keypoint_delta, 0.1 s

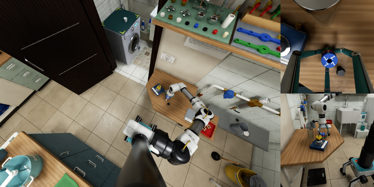R 338 1181 403, 0 100 0, 50 0 -87, 38, tips 0 -24 197, 23 15 199, -22 12 198. Base. Camera 1978, 0 93 36, 100 0 0

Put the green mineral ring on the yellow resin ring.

R496457505507499487492499513t500534487i452470475m546475477
